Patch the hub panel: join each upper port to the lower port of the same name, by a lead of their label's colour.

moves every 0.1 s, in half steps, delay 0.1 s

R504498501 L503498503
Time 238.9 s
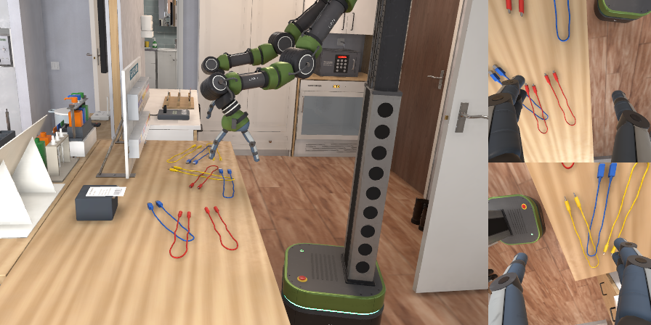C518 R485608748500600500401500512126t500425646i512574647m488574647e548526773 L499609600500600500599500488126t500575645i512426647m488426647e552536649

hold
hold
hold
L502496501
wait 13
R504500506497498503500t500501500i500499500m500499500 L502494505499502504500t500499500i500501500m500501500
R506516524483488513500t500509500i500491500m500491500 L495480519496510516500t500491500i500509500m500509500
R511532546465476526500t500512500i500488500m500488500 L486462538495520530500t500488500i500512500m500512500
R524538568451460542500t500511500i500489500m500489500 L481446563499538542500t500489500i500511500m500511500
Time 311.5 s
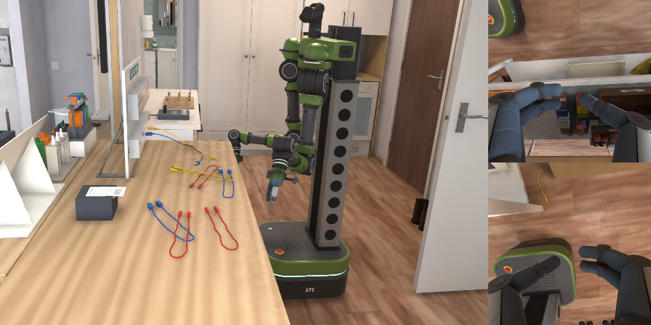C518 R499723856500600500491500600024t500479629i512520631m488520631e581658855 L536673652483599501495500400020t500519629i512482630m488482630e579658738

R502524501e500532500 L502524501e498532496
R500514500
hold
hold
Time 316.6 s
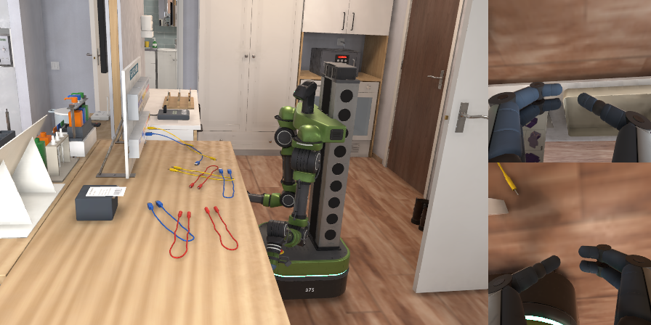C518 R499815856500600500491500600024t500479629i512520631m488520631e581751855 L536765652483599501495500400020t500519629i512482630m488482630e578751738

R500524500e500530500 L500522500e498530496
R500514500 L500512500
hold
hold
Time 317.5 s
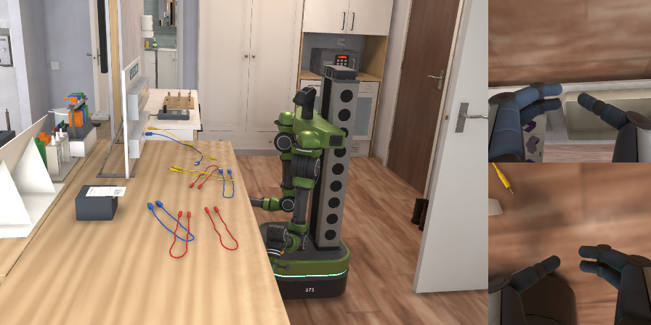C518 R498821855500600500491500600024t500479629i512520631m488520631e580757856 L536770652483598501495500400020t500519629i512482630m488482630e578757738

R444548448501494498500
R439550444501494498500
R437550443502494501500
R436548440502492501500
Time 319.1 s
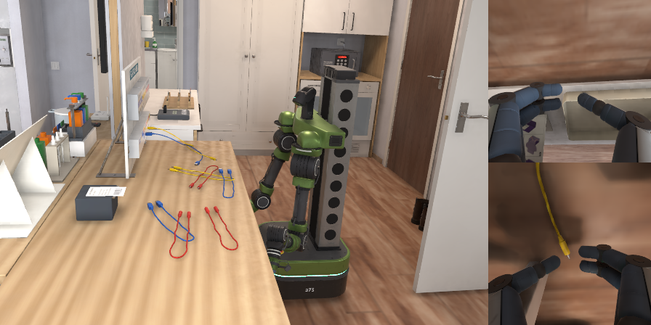C518 R467845819502600503482497598024t500479629i512520631m488520631e539752851 L536770652483599501495500400020t500519629i512482630m488482630e578757738

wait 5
R500500500
hold
hold
hold
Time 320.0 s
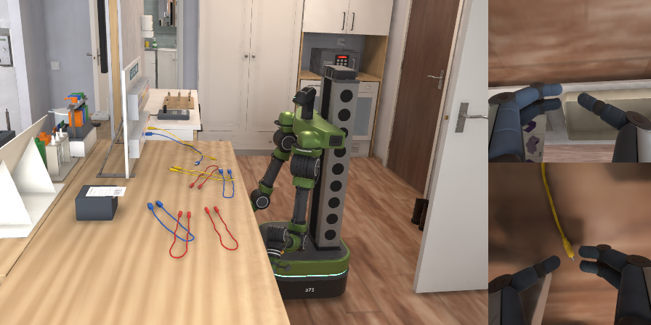C518 R467846818501600503482498598024t500479629i512520631m488520631e539752851 L536770652483599501495500400020t500519629i512482630m488482630e578757738

R501522498500494500500t500501500i500499500m500499500
R501542498501488498500t500506497i500496498m500495498
R503550499t500502499i500498499m500498499
R502546501t500506497i500495498m500495498
R502534501t500498502i500501501m500501501
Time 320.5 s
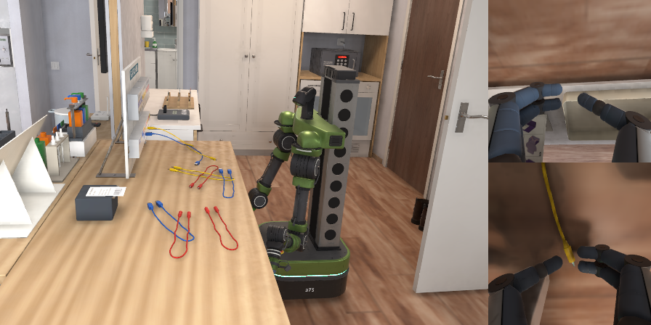C518 R467851818502600503478497597018t500482628i512518630m488518630e534750849 L536770652483599501495500400020t500519629i512482630m488482630e578757738

R500526500i500501501
R500516500
R500512500
hold
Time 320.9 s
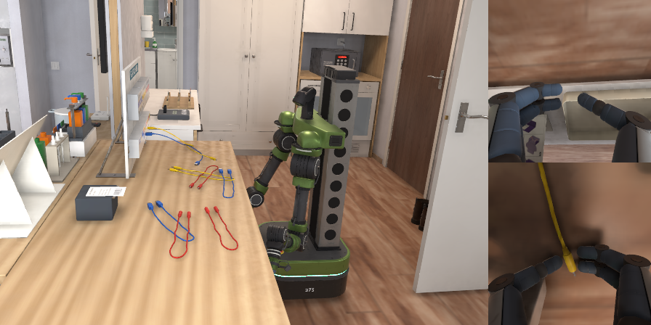C518 R467856817502600503477497597019t500482628i512518630m488518630e529748848 L536770652483598501495500400020t500519629i512482630m488482630e578757738

Rt500497502
Rt500496503
Rt500496504
hold
Rt500495505i500501501
hold
Rt500494505
Rt500494505
Rt500493506
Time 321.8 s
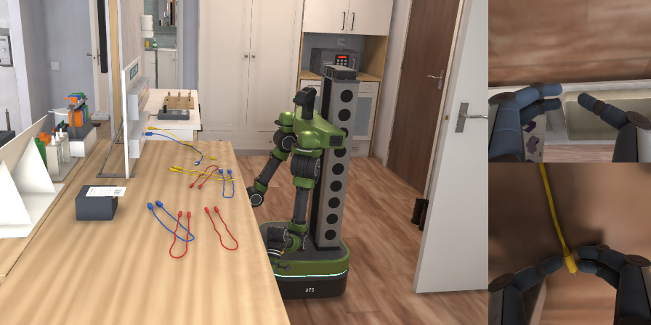C518 R467856817502600502476498597019t500483628i512518630m488518630e529748848 L536770652483598501495500400020t500519629i512482630m488482630e578757738

R501506503i500501501
Rt500492506
Rt500492506i500499500
Rt500492506i500499500
Rt500492506
Rt500491506
hold
Rt500500503i500495499m500496500
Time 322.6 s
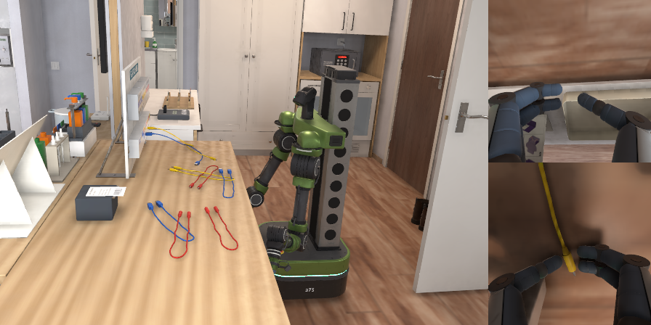C518 R467855818502600502476498597019t500482629i512518631m488518630e529748849 L536770652483598501495500400020t500519629i512482630m488482630e578757738

Rt500504501m500495500
Rt500504501i500495500m500495500
Rt500504500i500495500m500495500
Rt500504501i500495500m500495500
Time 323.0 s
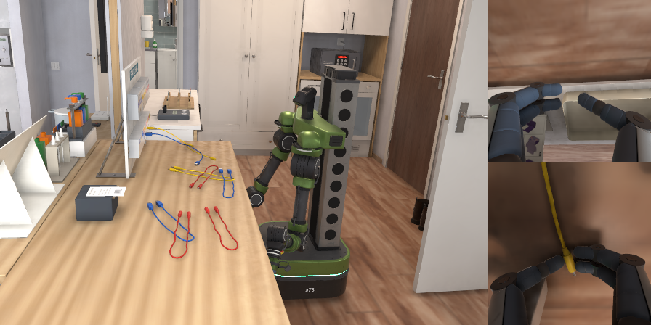C518 R467855817502600502476498597011t500485629i512513631m488513631e529748848 L536770652483598501495500400020t500519629i512482630m488482630e578757738

Rt500499501i500495500m500501500
Ri500495500
Rt500499501i500500499m500499500
Rt500502500i500500499m500496499
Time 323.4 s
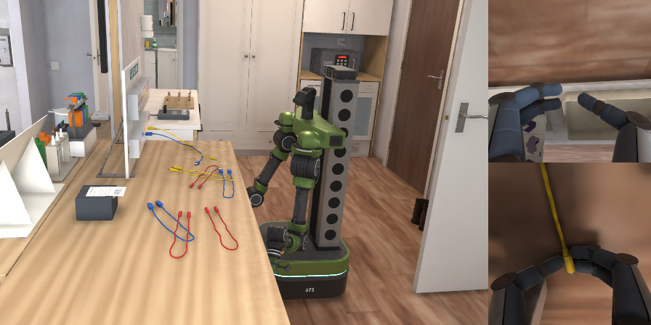C518 R467856817502600503476498597009t500485628i512508631m488514631e529748848 L536770652483598501495500400020t500519629i512482630m488482630e578757738

Rt500504499i500499498m500495498
R501504503t500505499i500497499m500495498
R501498503i500497499m500497498
R502488504
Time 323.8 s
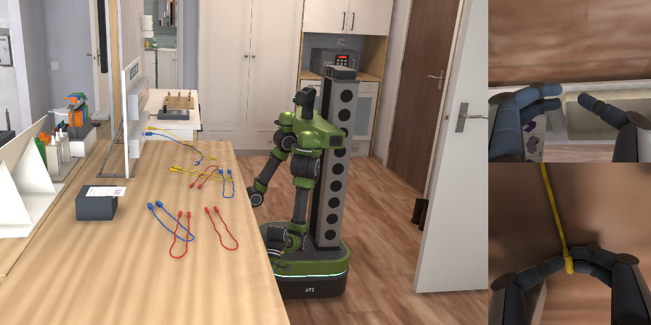C518 R467856817502600503477498597007t500486627i512509630m488511630e529748848 L536770652483598501495500400020t500519629i512482630m488482630e578757738

R503478502
R502468501t500504498
R500464500m500497499
R500462500t500503499i500498499m500498500
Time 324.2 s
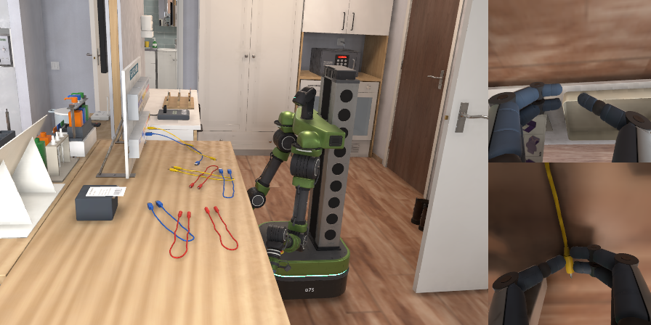C518 R467853818502600503477497597006t500486628i512509630m488511630e532749849 L536770652483599501495500400020t500519629i512482630m488482630e578757738

R502466501
R500470500
R500476500i500497499m500497499
R500484500
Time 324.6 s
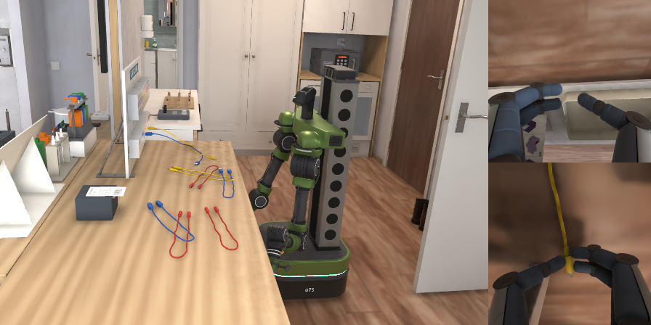C518 R467847818502600503477497597007t500486629i512509630m488511631e536751850 L536770652483598501495500400020t500519629i512482630m488482630e578757738

R500490500
hold
hold
hold
R502492516t500504498
